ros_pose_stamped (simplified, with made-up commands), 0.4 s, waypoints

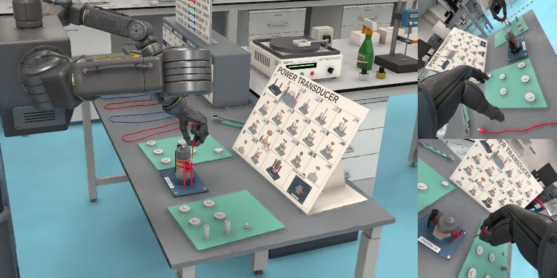R 425 -105 163, -1 0 -100, 100 1 -1, 4, tips 13 31 104, 21 48 105, 5 49 106, -8 35 47, -18 35 43. L 443 258 183, 0 0 -100, -54 84 0, 76, tips 13 5 105, 20 -83 105, 5 -84 105, -8 -34 56, -17 -33 50. Base. Camera 9 -1325 753, 32 85 -41, 94 -35 2
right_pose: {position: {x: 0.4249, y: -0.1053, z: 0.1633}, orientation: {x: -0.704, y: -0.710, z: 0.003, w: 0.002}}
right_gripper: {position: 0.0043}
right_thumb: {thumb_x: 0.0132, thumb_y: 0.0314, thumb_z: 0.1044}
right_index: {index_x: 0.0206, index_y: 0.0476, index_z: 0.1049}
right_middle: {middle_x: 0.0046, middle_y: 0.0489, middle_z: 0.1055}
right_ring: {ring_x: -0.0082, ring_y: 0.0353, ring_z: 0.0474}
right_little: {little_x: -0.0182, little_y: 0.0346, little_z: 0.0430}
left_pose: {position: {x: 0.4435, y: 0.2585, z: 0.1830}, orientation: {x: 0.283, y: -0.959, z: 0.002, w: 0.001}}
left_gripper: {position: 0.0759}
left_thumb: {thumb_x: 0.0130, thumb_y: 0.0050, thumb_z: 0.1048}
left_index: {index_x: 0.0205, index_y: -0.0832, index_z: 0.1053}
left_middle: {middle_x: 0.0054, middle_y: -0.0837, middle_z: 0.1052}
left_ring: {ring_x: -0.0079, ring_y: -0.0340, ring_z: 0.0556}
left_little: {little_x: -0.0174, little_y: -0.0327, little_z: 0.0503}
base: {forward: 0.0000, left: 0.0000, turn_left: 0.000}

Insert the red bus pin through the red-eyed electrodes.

right_pose: {position: {x: 0.4218, y: -0.0731, z: 0.1455}, orientation: {x: -0.707, y: -0.707, z: 0.001, w: -0.001}}
right_gripper: {position: 0.0000}
right_thumb: {thumb_x: 0.0132, thumb_y: 0.0414, thumb_z: 0.1014}
right_index: {index_x: 0.0186, index_y: 0.0426, index_z: 0.1039}
right_middle: {middle_x: 0.0049, middle_y: 0.0422, middle_z: 0.1026}
right_ring: {ring_x: -0.0082, ring_y: 0.0363, ring_z: 0.0464}
right_little: {little_x: -0.0182, little_y: 0.0356, little_z: 0.0430}
left_pose: {position: {x: 0.4432, y: 0.2587, z: 0.1835}, orientation: {x: 0.283, y: -0.959, z: 0.003, w: 0.001}}
left_gripper: {position: 0.0754}
left_thumb: {thumb_x: 0.0130, thumb_y: 0.0051, thumb_z: 0.1049}
left_index: {index_x: 0.0204, index_y: -0.0834, index_z: 0.1053}
left_middle: {middle_x: 0.0054, middle_y: -0.0839, middle_z: 0.1051}
left_little: {little_x: -0.0172, little_y: -0.0327, little_z: 0.0504}
